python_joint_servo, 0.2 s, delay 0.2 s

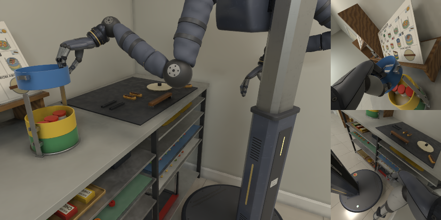R joints -52 30 1 130 49 -63 -34, 119 -200 879, -38 7 -92, 63 74 -21, 96, tips 15 -12 123, 21 106 124, 4 106 125, -13 107 122, -28 104 102. L joints -12 22 37 118 -25 -86 53, 301 643 1061, -1 39 -92, -5 -92 -39, 0, tips 16 -37 124, 22 -53 126, 4 -50 124, -13 -51 121, -27 -61 109. Torso joints 868. Base. Camera -576 800 1253, 77 -51 -39, -55 -84 0
right.servo_j([-0.910, 0.522, 0.012, 2.262, 0.863, -1.099, -0.588])
right.gripper.move(0.096)
right.move_thumb(0.015, -0.012, 0.123)
right.move_index(0.021, 0.106, 0.124)
right.move_middle(0.004, 0.106, 0.125)
right.move_ring(-0.013, 0.107, 0.122)
right.move_little(-0.028, 0.104, 0.102)
left.servo_j([-0.209, 0.384, 0.648, 2.056, -0.433, -1.510, 0.919])
left.gripper.move(0.000)
left.move_thumb(0.016, -0.037, 0.124)
left.move_index(0.022, -0.053, 0.126)
left.move_middle(0.004, -0.050, 0.124)
left.move_ring(-0.013, -0.051, 0.121)
left.move_little(-0.027, -0.061, 0.109)
torso.move(0.868)
base.move(0.000, 0.000, 0.000)

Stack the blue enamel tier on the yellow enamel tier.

right.servo_j([-0.910, 0.522, 0.012, 2.259, 0.864, -1.098, -0.590])
left.servo_j([-0.232, 0.358, 0.631, 2.000, -0.475, -1.453, 0.989])
left.move_thumb(0.014, -0.054, 0.117)
left.move_index(0.020, -0.043, 0.122)
left.move_middle(0.004, -0.049, 0.123)
left.move_ring(-0.012, -0.047, 0.120)
left.move_little(-0.027, -0.060, 0.109)
